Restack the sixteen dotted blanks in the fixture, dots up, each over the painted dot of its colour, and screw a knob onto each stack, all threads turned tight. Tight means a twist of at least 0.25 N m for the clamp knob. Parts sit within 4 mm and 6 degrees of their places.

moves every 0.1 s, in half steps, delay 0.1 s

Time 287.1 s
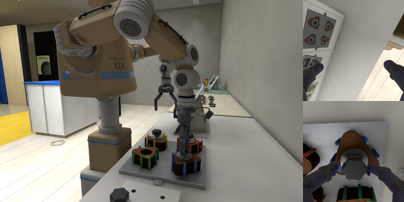C511 R529568391500600500482500402048t500467646i500532646e488467371 L523558503500600500401500489102t500560646i500441647e540459545

R496498501500386500500t500512500i500489500
R498498501502394499500i500489500
R498498501500432500500t500504500i500496500
R498496501t500506498i500488497
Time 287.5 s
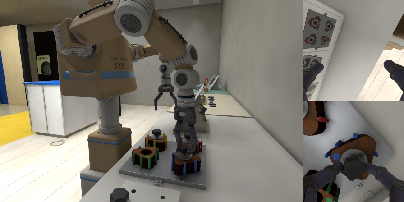C511 R529568391500600500550500413034t500475646i500526647e489464373 L523558503500600500401500489102t500560646i500441647e540459545

R498498501500496500500t500515494i500476491
Rt500521491i500468486
hold
R497496502500508500500t500523491i500467486
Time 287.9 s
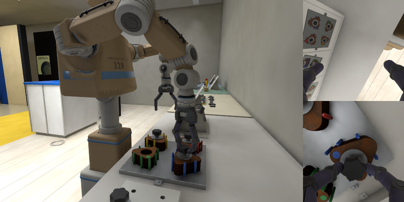C511 R529569391500600500552500414031t500476645i500524646e489464373 L523558503500600500401500489102t500560646i500441647e540459545

R497496502500546500500
R498496501500588500500
R498496501499610498500
R497496502499612498500
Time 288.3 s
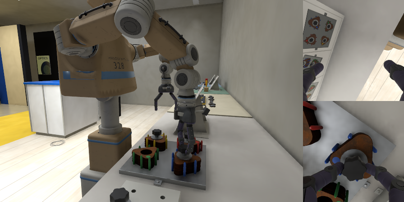C511 R529569391500600499502499400031t500477645i500525646e488467371 L523558503500600500401500489102t500560646i500441647e540459545

R497496502500614500500
R497496502500612500500
R497496502500612500500
R497496502500612500500
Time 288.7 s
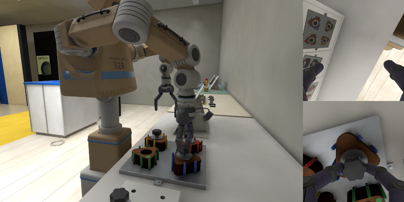C511 R529569390500600500427500431031t500477645i500525646e487472369 L523558503500600500401500489102t500560646i500441647e540459545

R495496503500612500500
R496496505500612500500
R496496505500612500500e499508503
R496496505500614500500e503500505
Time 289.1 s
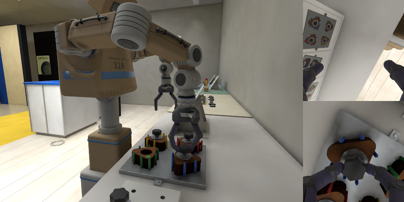C511 R529569390500600500400500507031t500477645i500525646e486476367 L523558503500600500401500489102t500560646i500441647e540459545

R499496506500612500500e504502507
R499496506500614500500e502500506
R499496506500612500500e502498506
R499496506502614499500
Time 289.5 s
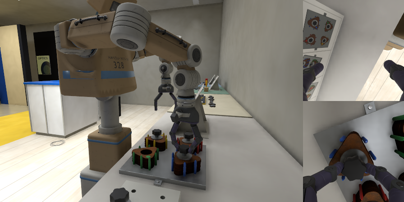C511 R529569390500600500437500578031t500477645i500524646e486476367 L522558503500600500401500489102t500560646i500441647e540459545

R499496506502614499500e501498502
R499496506500612500500
R501496504500614500500e504496507
R501496504500612500500
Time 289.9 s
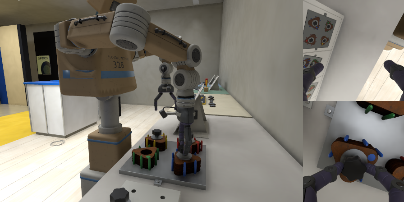C511 R528569390500600500516500599031t500477645i500524646e486476367 L522558503500600500401500489102t500560646i500441647e540459545

R501496504500612500500e504498507
R501496504500614500500
R502496503500614500500e504500507
R501496502500614500500e503500505
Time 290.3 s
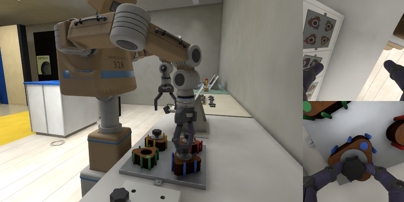C511 R528569390500600500583500556031t500476646i500524646e486477367 L523558503500600500401500489102t500560646i500441647e540459545

R501496502499612498500e503496505
R501496502499610498500t500517494i500475490
R501496502499604498500t500506499i500491498
R498496501500582500500t500499500i500501500
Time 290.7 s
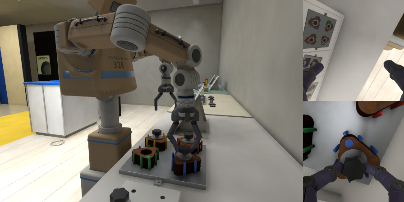C511 R529569391500600499598500480032t500475646i500524646e486478367 L523558503500600500401500489102t500560646i500441647e540459545

R498496501500516500500t500497500i500503500
R498498501500450500500t500496500i500505500e504486507
R498498501499410498500t500493500i500507500
R497496502502392499500t500493500
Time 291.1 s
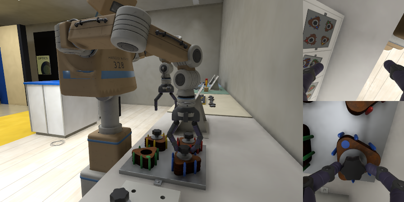C511 R529569391500600499600500500042t500470646i500529646e486476368 L523558503500600500401500489102t500560646i500441647e540459545

R496496501500388500500t500496500
R498496501500384500500t500499500e508478512
R498498501500384500500
R497496502500384500500
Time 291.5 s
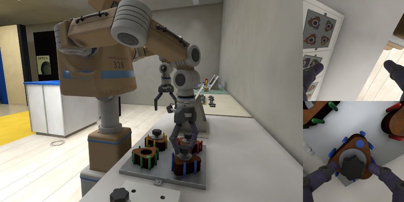C511 R529569391500600500568500573049t500467646i500533646e487472369 L523558503500600500401500489102t500560646i500441647e540459545

R497496502500384500500
R498496501500388500500e508478512
R498498501500386500500
R497498499500386500500e504492507
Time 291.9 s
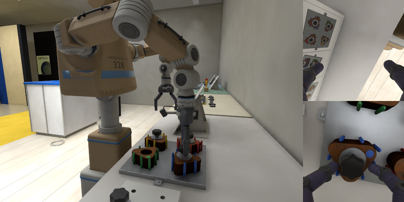C511 R529569391500600500489500599049t500467646i500533646e488468371 L523558503500600500401500489102t500560646i500441647e540459545

R497496502500388500500e502504503
R496498501500388500500e502510503
R498498501500384500500
R498496501500386500500e503502501
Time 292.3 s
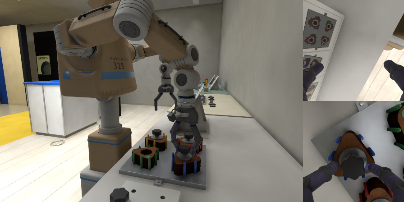C511 R529569391499600500419499559049t500467646i500533646e488468371 L523558503500600500401500489102t500560646i500441647e540459545

R497496502499386498500
R496498501500384500500e503502501
R498498501500384500500e503504501
R497498499500384500500
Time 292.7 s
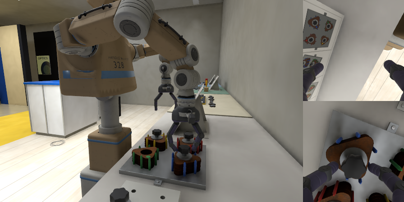C511 R529569391499600500402499479049t500467646i500533646e488468371 L523558503500600500401500489102t500560646i500441647e540459545

R498498501500386500500e503502505
R498496501502388499500e501504502
R496496501502388499500e500504500
R497496499499384498500e502504503
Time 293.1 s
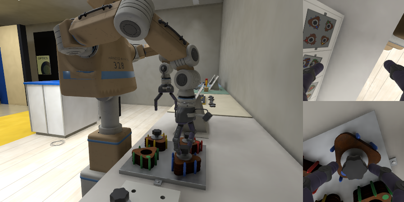C511 R529569391499600500450500414049t500467646i500533646e488467371 L523558503500600500401500489102t500560646i500441647e540459545

R498498501499386498500
R497498502500384500500t500506500i500494500
R497496502500384500500t500512500i500488500
R498496501500394500500t500512500i500488500
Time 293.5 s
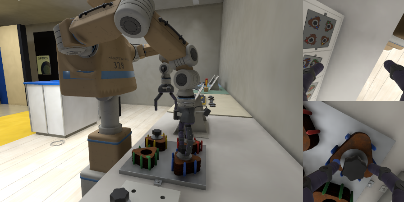C511 R529569391500600499530499405040t500472646i500528647e489465372 L523558503500600500401500489102t500560646i500441647e540459545

R498496501500432500500t500502500i500499500
R497498499500474500500t500505498i500491497
R497498499t500514494i500478492
Rt500519492i500472489
